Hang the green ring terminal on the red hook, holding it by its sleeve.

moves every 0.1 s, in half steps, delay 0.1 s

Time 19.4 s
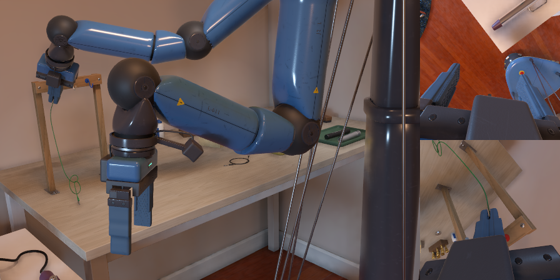C516 R388555562463578550408463489003e488519549 L466583410491599494514507599094e534554453

hold
hold
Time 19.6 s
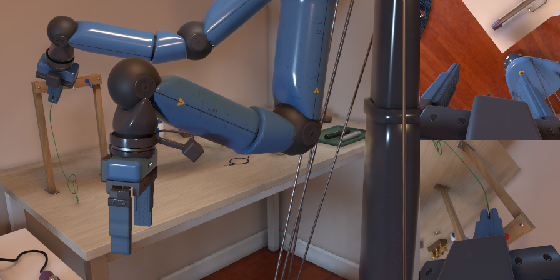C516 R388555562462578550408463489003e488519549 L466583409491599494514507599094e534554453

hold
hold
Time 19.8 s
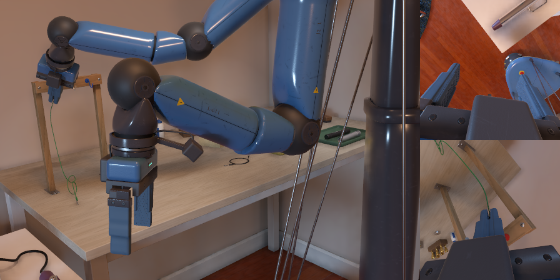C516 R388555562462578550408463489003e488519549 L466583410491599494515507599094e534554453

hold
hold
